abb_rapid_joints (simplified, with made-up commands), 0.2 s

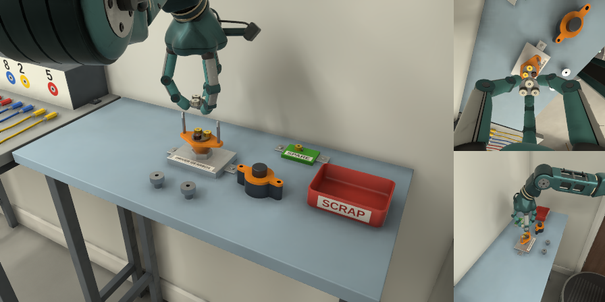R joints -34 17 82 -16 -62 -155, 481 235 126, 0 0 -100, -98 -20 0, 31, tips 0 -24 152, 20 12 152, -20 12 152. Torso joints 830. Base. Camera 54 -204 393, 64 56 -52, 66 -76 -1
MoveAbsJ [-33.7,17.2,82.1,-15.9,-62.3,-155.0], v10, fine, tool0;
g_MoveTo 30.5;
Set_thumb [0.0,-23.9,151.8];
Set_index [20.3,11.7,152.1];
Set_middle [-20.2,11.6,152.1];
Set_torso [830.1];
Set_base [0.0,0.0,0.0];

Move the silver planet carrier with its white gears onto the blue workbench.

MoveAbsJ [-34.2,16.9,82.5,-16.2,-62.6,-154.6], v10, fine, tool0;
g_MoveTo 15.9;
Set_thumb [0.0,-13.9,147.5];
Set_index [7.2,4.2,145.6];
Set_middle [-7.1,4.2,145.5];
Set_base [-0.1,0.0,0.0];
